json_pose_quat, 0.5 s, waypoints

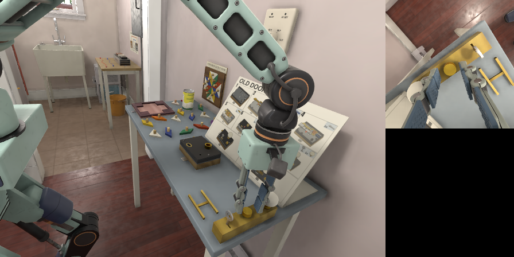R 578 -237 72, 0 0 -100, -97 24 0, 37. Base. Camera 308 -491 429, 34 82 -46, 94 -34 9
{"arm": {"position": [0.578, -0.237, 0.072], "rotation": [0.001, 0.617, -0.787, 0.002], "gripper": 0.037}, "base": [0.000, 0.000, 0.000]}

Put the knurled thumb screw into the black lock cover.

{"arm": {"position": [0.579, -0.238, 0.058], "rotation": [0.000, 0.616, -0.787, 0.001]}}
